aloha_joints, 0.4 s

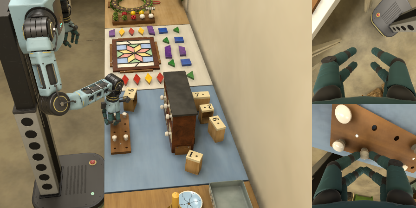R joints 1 32 -41 104 28 -91 111, 292 -183 42, -15 -5 -99, 36 -93 0, 14, tips 19 -14 130, 19 16 131, -19 4 127, -19 -6 127. L joints 8 115 -96 131 -3 -12 135, 90 423 135, 7 -7 -99, -72 -70 0, 30, tips 19 23 131, 19 -23 131, -19 -23 131, -19 23 131. Torso joints 898. Base. Camera 345 -1480 1215, 10 76 -64, 99 -13 0
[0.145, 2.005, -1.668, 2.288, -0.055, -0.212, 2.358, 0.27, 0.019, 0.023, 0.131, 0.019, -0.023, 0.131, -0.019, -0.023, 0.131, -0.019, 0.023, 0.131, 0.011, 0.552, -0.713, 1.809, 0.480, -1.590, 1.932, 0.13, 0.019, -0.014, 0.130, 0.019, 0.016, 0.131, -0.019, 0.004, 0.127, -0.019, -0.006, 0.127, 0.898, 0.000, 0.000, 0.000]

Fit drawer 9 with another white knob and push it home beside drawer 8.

[0.145, 2.005, -1.668, 2.288, -0.056, -0.212, 2.358, 0.27, 0.019, 0.023, 0.131, 0.019, -0.024, 0.131, -0.019, -0.024, 0.131, -0.019, 0.024, 0.131, 0.009, 0.572, -0.692, 1.885, 0.499, -1.652, 1.949, 0.00, 0.019, 0.000, 0.124, 0.019, -0.006, 0.120, -0.019, -0.007, 0.120, -0.019, 0.006, 0.120, 0.898, 0.000, 0.000, 0.000]
